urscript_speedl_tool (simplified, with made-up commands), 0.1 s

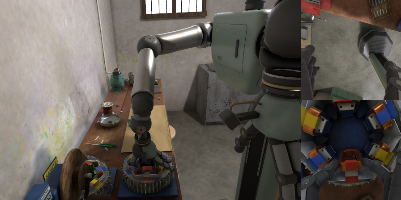R -38 563 640, 4 99 16, 100 -5 1, 40, tips 0 -30 145, 23 93 137, 0 28 146, -23 101 130. L 186 250 266, 0 100 0, -16 0 99, 126, tips 0 76 145, 23 -74 147, 0 -74 147, -23 -74 147. Base. Camera 649, -2 38 93, 100 4 0

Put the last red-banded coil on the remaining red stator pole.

right: speedl(in_tool([-0.011, -0.003, 0.018, 0.00, 0.00, 0.00]), a=5)
right: rq_move(205)
right: set_thumb([0.000, 0.000, 0.000])
right: set_index([0.000, 0.000, 0.000])
right: set_middle([0.000, 0.000, 0.000])
right: set_ring([0.000, 0.000, 0.000])
left: speedl(in_tool([0.000, 0.000, 0.000, 0.00, 0.00, 0.00]), a=5)
left: rq_move(0)
left: set_thumb([0.000, 0.000, 0.000])
left: set_index([0.000, 0.000, 0.000])
left: set_middle([0.000, 0.000, 0.000])
left: set_ring([0.000, 0.000, 0.000])
set_base([0.000, 0.000, 0.00])
